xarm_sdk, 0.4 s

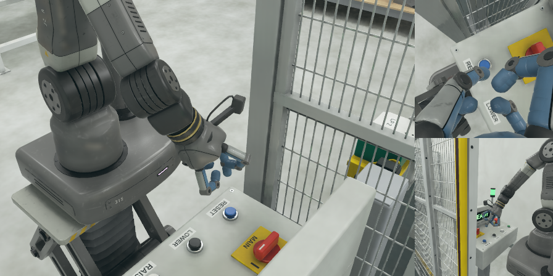R 299 90 1073, 23 48 -85, 37 -85 -38, 6, tips 0 0 123, 20 0 91, 0 20 91, -19 0 91. Camera 648 -358 1568, -53 60 -60, 75 66 0
arm.set_servo_cartesian([299.0, 90.2, 1073.5, -156.2, -21.8, 14.5])
arm.set_gripper_position(42)
arm.move_thumb(0.0, 0.1, 122.9)
arm.move_index(19.6, 0.0, 90.7)
arm.move_middle(0.0, 19.7, 90.8)
arm.move_ring(-19.5, 0.0, 91.1)

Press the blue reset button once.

arm.set_servo_cartesian([299.1, 87.8, 1090.2, -156.0, -21.5, 14.5])
arm.set_gripper_position(43)
arm.move_thumb(0.0, -0.1, 122.8)
arm.move_index(19.7, 0.0, 90.6)
arm.move_middle(0.0, 19.9, 90.7)
arm.move_ring(-19.7, 0.0, 90.8)
